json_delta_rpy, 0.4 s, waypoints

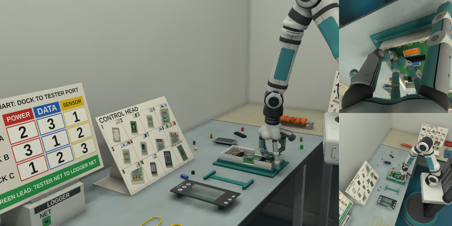R 353 -204 40, 3 -15 -99, 100 3 3, 10, tips 0 -13 147, 107 -35 135, 9 10 146, -7 10 147, -109 -36 133. Base. Camera 214 1349 616, 34 -91 -25, -94 -34 -3

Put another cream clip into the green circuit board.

{"arm": {"position": {"x": -0.1, "y": 0.7, "z": -0.6}, "rotation": {"roll": 0.0, "pitch": 0.0, "yaw": -0.1}, "grip": 0.07, "thumb": {"thumb_x": 0.0, "thumb_y": -1.0, "thumb_z": 0.0}, "index": {"index_x": 1.0, "index_y": -0.6, "index_z": -1.3}, "middle": {"middle_x": 1.0, "middle_y": 0.0, "middle_z": 0.0}, "ring": {"ring_x": -0.6, "ring_y": 1.0, "ring_z": 0.0}, "little": {"little_x": -0.5, "little_y": -0.1, "little_z": -0.3}}}
